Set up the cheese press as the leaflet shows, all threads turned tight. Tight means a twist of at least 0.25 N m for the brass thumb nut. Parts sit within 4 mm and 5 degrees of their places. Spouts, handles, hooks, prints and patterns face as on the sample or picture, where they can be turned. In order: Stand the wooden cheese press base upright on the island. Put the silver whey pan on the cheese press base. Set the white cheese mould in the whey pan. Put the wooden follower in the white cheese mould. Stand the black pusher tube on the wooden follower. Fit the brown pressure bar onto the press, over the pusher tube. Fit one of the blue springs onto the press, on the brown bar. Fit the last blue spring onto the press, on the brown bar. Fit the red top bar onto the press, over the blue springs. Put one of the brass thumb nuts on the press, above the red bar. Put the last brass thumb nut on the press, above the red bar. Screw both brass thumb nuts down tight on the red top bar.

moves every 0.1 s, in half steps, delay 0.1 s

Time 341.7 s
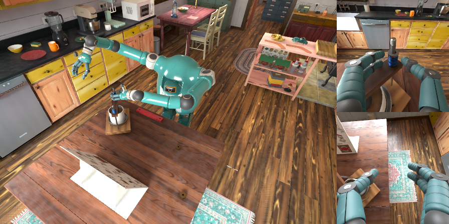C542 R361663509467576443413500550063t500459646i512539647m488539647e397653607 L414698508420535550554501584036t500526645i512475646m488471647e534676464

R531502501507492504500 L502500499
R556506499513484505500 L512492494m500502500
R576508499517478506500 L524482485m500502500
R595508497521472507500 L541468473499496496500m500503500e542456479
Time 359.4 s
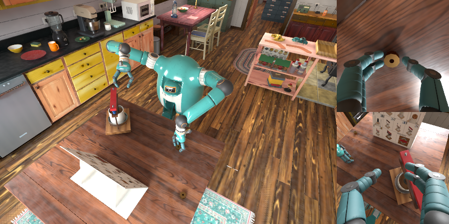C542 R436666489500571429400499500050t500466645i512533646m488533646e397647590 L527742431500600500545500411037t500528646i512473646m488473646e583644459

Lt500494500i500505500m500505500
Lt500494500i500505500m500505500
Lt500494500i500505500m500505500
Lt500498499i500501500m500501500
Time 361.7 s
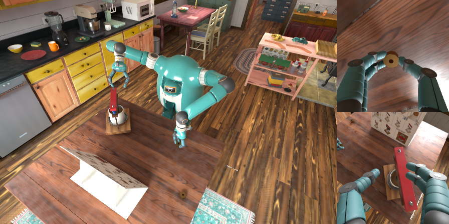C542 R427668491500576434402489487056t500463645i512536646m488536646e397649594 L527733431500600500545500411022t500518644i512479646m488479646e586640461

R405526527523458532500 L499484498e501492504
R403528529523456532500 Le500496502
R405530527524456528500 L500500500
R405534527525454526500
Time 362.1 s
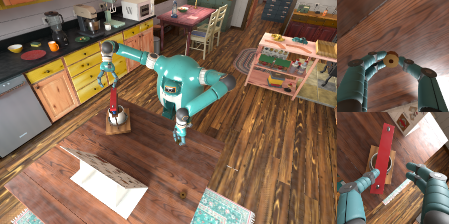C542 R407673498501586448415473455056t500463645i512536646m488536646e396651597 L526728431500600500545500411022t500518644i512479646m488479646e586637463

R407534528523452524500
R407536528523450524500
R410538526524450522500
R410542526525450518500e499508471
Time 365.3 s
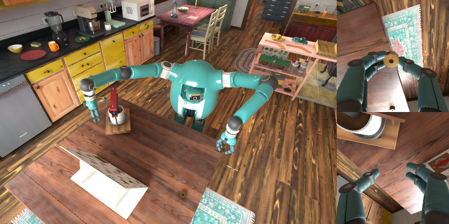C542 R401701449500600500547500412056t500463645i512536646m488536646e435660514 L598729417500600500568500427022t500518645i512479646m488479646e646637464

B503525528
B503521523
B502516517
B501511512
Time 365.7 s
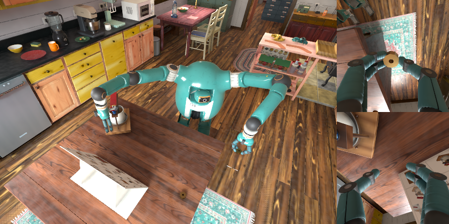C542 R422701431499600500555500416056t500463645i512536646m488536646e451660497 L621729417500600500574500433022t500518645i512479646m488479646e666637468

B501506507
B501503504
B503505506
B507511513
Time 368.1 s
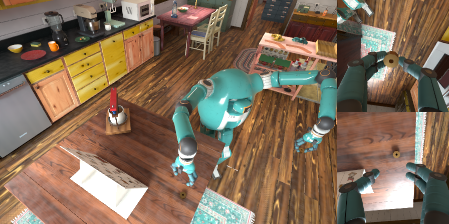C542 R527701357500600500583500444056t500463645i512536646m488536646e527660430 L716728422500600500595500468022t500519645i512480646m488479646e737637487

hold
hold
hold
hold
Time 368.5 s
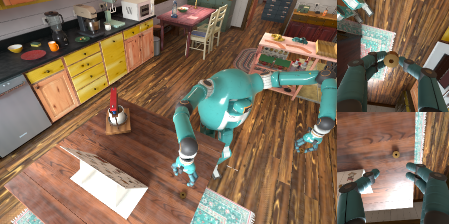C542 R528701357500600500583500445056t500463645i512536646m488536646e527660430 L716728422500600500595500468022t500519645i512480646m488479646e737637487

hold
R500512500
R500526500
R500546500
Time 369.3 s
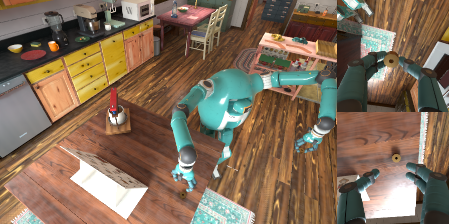C542 R528717357500600500583500445056t500463645i512536646m488536646e524666431 L717729422500600500595500468022t500519645i512480646m488479646e737637486

R500532500
R502516500
hold
hold
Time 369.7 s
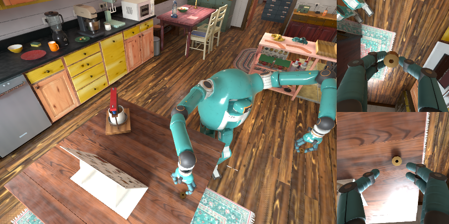C542 R529723357500600500584500445056t500463645i512536646m488536646e522670431 L717728422500600500595500468022t500519645i512480646m488479646e737637487

hold
R502510499t500505500i500496500m500496500
R505524495
R510540492t500503500i500498500m500498500
R510548492t500512498i500490499m500490499
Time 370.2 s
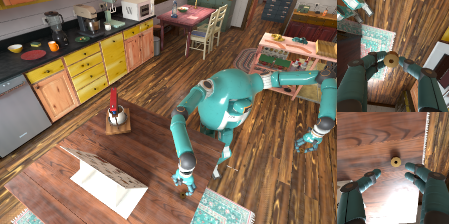C542 R529726356500600500584500445050t500466645i512533646m488533646e523671431 L717729422500600500595500468022t500519645i512480646m488479646e737637487

R508550494t500504500i500497500m500497500
R502548499t500512498i500490499m500491499
R502542500t500495502i500503501m500503501
R500536500
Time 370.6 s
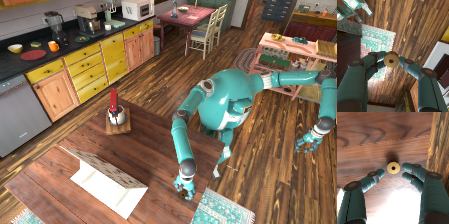C542 R531737355500600500584500445034t500475644i512526646m488527646e525676430 L717729422500600500595500468022t500519645i512480646m488479646e737637486

R500526498
R500522500i500503500e500502500
R500512500t500499500
hold
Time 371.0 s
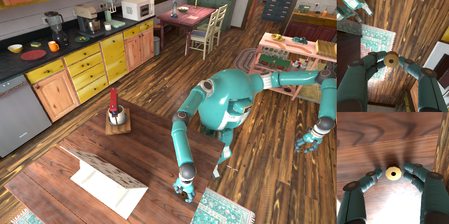C542 R531743355500600500584500445046t500468646i512531647m488531647e525679429 L717729422500600500595500468022t500519645i512480646m488479646e737637486

hold
R498498500t500499499
R498496500
hold
R500496500
hold
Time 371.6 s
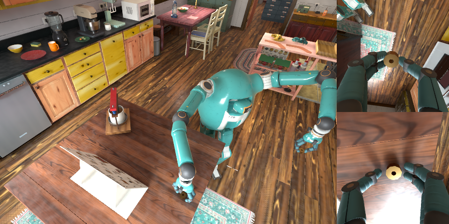C542 R531742355500600500584500445047t500467645i512531647m488531647e525678429 L717729422500600500595500468022t500519645i512480646m488479646e737637486

hold
Rt500503501i500496500m500495500
Rt500504501i500495500
Rt500504500i500495500m500495500
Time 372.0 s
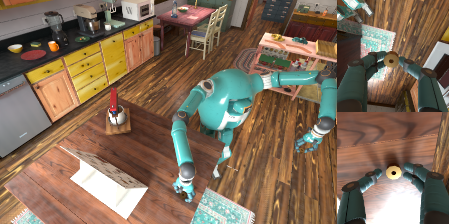C542 R531742355500600500584500445044t500469645i512530647m488529647e525678429 L717728422500600500595500468022t500519645i512480646m488479646e737637487

Rt500505500i500495500m500495500
Rt500506500i500495500m500495500
Ri500495500m500495500
Rt500505500i500495500m500495500
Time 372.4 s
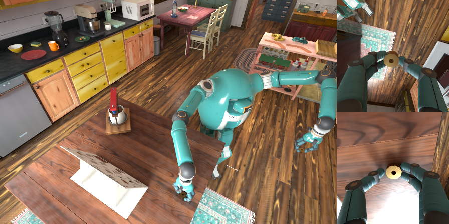C542 R531742355500600500584500445032t500475646i512524647m488523647e525678429 L717729422500600500595500468022t500519645i512480646m488479646e737637487

Rt500505500i500495500m500495500
Rt500501500i500495500m500499500
Rt500506498i500496499m500495498
Rt500520492i500486495m500485494
Rt500531485i500478490m500476490
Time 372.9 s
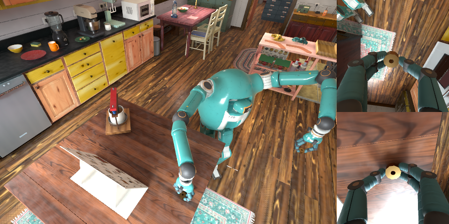C542 R531742355500600500584500445027t500477646i512520647m488521647e525678429 L717729422500600500595500468022t500519645i512480646m488479646e737637487

Rt500525489i500482493m500481493
Ri500482493m500480493
hold
hold
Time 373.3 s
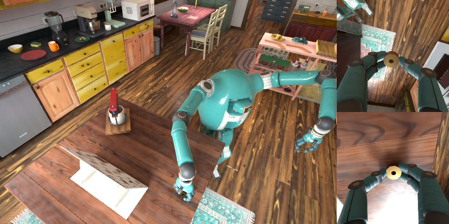C542 R531742355500600500584500445023t500479645i512519646m488520646e525678429 L717729422500600500595500468022t500519645i512480646m488479646e737637486

Lt500471486m500529486
hold
hold
hold
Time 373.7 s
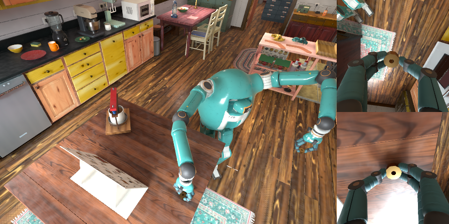C542 R531742355500600500584500445023t500479645i512519646m488520647e525678429 L717728422500600500595500468022t500519645i512480646m488480646e737637487

hold
Lt500469485i500525489
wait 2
R500484500 L499490496500494500500
R505466503500496500500 L500476490500488500500
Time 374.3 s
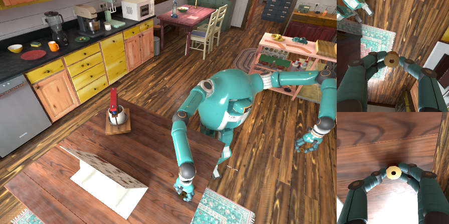C542 R531742355500600500584500445023t500479645i512519646m488520647e525678429 L717729422500600500595500468022t500520645i512480646m488480646e737637487

R518448510500484500500 L498458481500478500500
R537440519500472500500t500525489i500480492m500479492 L498446475500468500500
R557440528500458500500t500528486i500478490m500476490 L499428467500460500500
R575446538500446500500t500531484i500475489m500474489 L498416463500454500500
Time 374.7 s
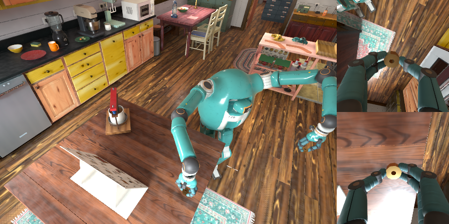C542 R535732357500600500589500455023t500479645i512519646m488520646e522674431 L716720418500600500599500484022t500520645i512480646m488480646e734634486

R583456542500444500500t500532483m500473488 L497412458500450500500
R587460543500444500500i500474489 L499412459500450500500
R590462546502444499500e504478499 L499410459500450500500
R590462546502444499500 L499410459500450500500
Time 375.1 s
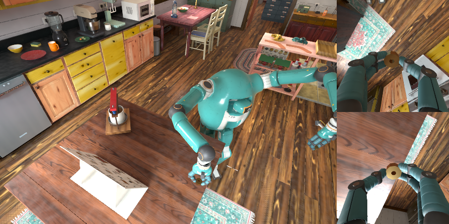C542 R552722366499600499600501495022t500480645i512519646m488519646e519669433 L716701409500600500598500520022t500520645i512480646m488480646e728629482

R588462545500446500500 L497412458500450500500
R588462545500446500500 L497414460500452500500
R589462543502446499500 L498426465500458500500
R590462546502444499500 L501438469500464500500
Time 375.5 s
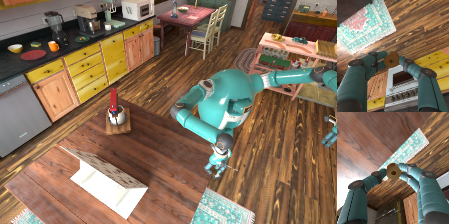C542 R572713376500600499593501536022t500480645i512519646m488519646e522665432 L715682401500600500584500555022t500520645i512480646m488480646e717627475

R588462545500444500500 L503458478500474500500
R589462543500446500500e543480481 L501474488498486500500
R588462545500446500500 L501486496498494500500
R588462545500446500500
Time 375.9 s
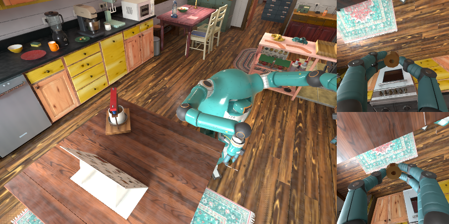C542 R591705386500600500570500572022t500480645i512519646m488519646e531662428 L715672396500600500571500571022t500520645i512480646m488480646e709630469

R588462545502446500500e559474485
R588464545502446500500e562462490
R588462545500446498500e563464492
R588464545500444498500e567462495 L500502500
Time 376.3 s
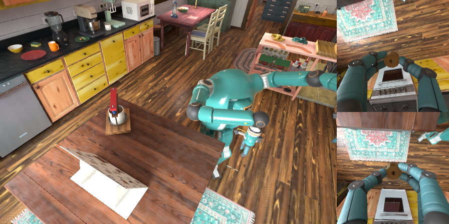C542 R610696396499600500535500594022t500480645i512519646m488519646e543656424 L715671396500600500570500571022t500520645i512480646m488480646e708629469

R588462545500444500500e570462498
R588460545500446500500e576468499
R588462545500446500500e576464507
R588460545499446498500e579462514
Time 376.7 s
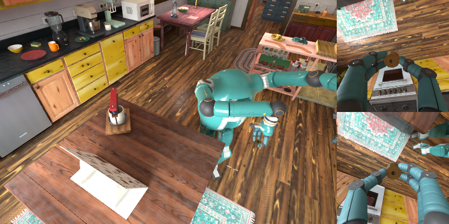C542 R630689406499600500493500600022t500480645i512519646m488519646e559649423 L715672396500600500570500571022t500520645i512480646m488480646e708630468

R588460545499446498500e581472515
R588464545500444500500e586478518
R586466545500444500500e586468528
R586460545498446500500e584466538
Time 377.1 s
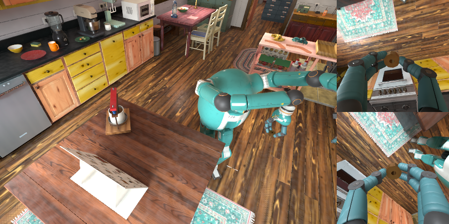C542 R649680415500600500453500588022t500480645i512519646m488519646e578642427 L715672396500600500570500571022t500520645i512480646m488480646e708630468

R575466540498454500500e576478536 Lt500469484m500527488
R562474533500460498500
R544480523500472498500
R527488515500482500500
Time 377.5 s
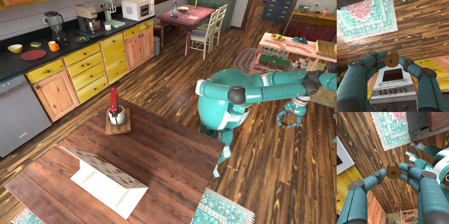C542 R666673424500600500425500566022t500480645i512519646m488519646e595637434 L715671396500600500570500571022t500520645i512480646m488480646e708630469

R513494507
hold
hold
hold
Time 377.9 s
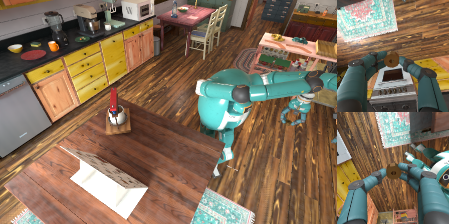C542 R669671426500600500420500560022t500480645i512519646m488519646e599636436 L715671396500600500570500571022t500520645i512480646m488480646e708630469

B499499498
B496495494
B492489488
B489482481
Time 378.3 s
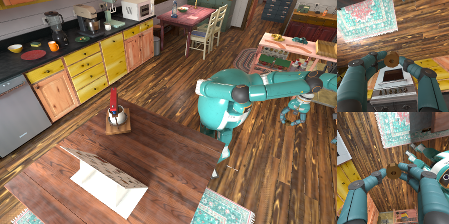C542 R668672426500600500420500560022t500480645i512519646m488519646e597636437 L714672395500600500571501571022t500520645i512480646m488480646e707630468

B485477475
B481473470
B479470466
B477468463
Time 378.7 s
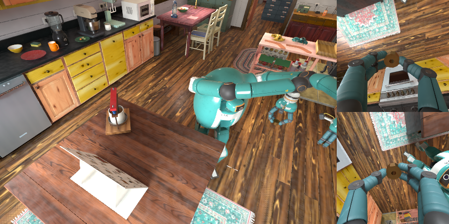C542 R650672426500600500425500566022t500480645i512519646m488519646e581636443 L694671392500600500576500565022t500520645i512480646m488480646e692630466

B476467462
B476466461
B476466461
B477468463
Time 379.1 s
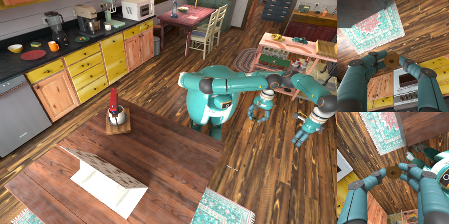C542 R622671431500600500433500574022t500480645i512519646m488519646e555636455 L662671392500600500583500556022t500520645i512480646m488480646e669630465

B479470466
B481473470
B484478475
B488483480
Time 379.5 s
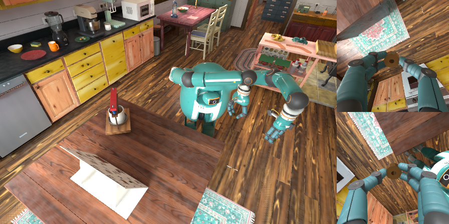C542 R595671438500600500442500582022t500480645i512519646m488519646e530636471 L629671395500600500589500546022t500520645i512480646m488480646e644630467

B492488486
B496493492
B499497497
B499495496
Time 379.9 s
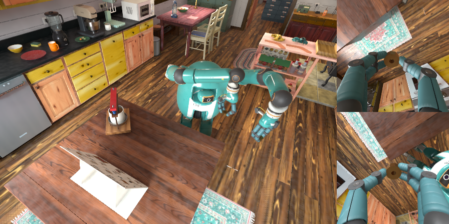C542 R587671441500600500445500584022t500480645i512519646m488519646e524636474 L620671397500600500590500543022t500520645i512480646m488480646e638630467

B497490491
B496484485
B495479480
L494498501 B493475476
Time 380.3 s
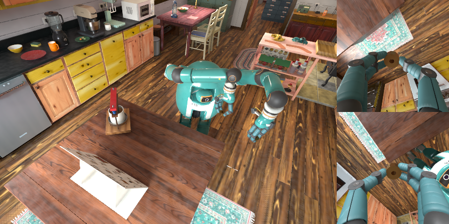C542 R579671442500600500448500585022t500480645i512519646m488519646e515636479 L610671397499600500592501540022t500520645i512480646m488480646e629629467

Rt500531484i500474487m500472487 B492472472
B491469469
B490466467
B490465466
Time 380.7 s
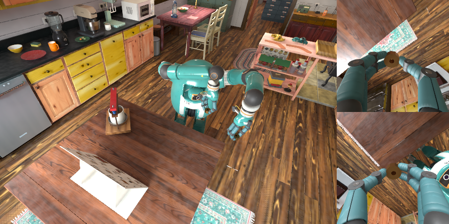C542 R561671446500600500455500589022t500480645i512519646m488519646e502636486 L588671398500600500594500533022t500520645i512480646m488480646e614630467

B490465466
B490464465
B490466466
B491468469
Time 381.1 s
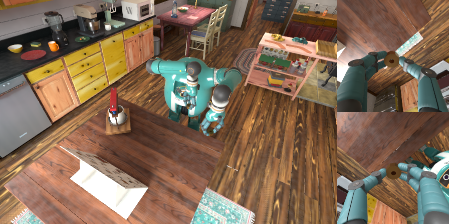C542 R535671454500600500464500593022t500480645i512518646m488519646e481636501 L557671404500600500597500523022t500520645i512480646m488480646e590630469

B492470471
B493473474
B494477478
B495482483
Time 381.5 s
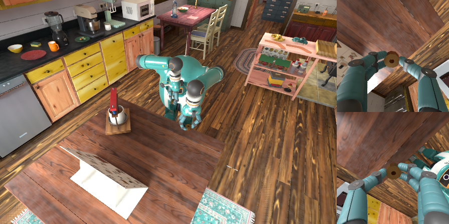C542 R511671464500600500474500596022t500480645i512518646m488519646e461636517 L529671412500600500599500513022t500520645i512480646m488480646e567630474

B496487487
B498492492
B500497496
B501497497
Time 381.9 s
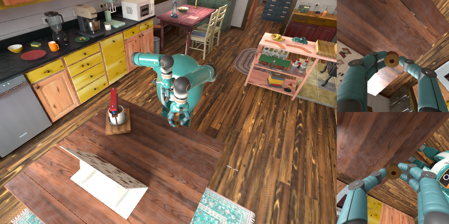C542 R504671469500600500477500597022t500480645i512518646m488519646e457636521 L520671416500600500600500510022t500520645i512480646m488480646e561630476

B501493493
B501487488
B501481483
B502476479
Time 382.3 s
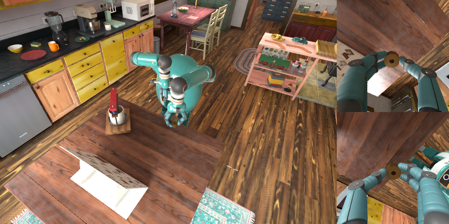C542 R500672469500600500479500598022t500480645i512518646m488519646e453636524 L515672416499600500600501508022t500520645i512480646m488480646e556630476

B502473475
B503470472
B503467470
B503465468
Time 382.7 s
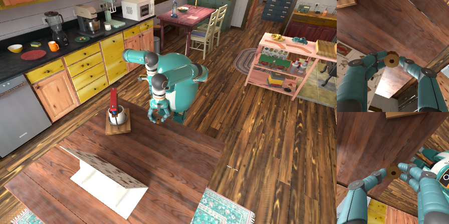C542 R481671476500600500486500599022t500480645i512518646m488519646e439636534 L492671422500600500600500500022t500520645i512480646m488480646e538630479

B502464467
B502463466
B503464467
B503466468
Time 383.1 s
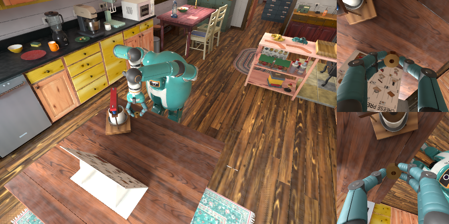C542 R457671487500600500496500600022t500480645i512518646m488519646e421636549 L462671433500600500600500490022t500520645i512480646m488480646e514630484

B502468470
B502470472
B502474476
B502478479
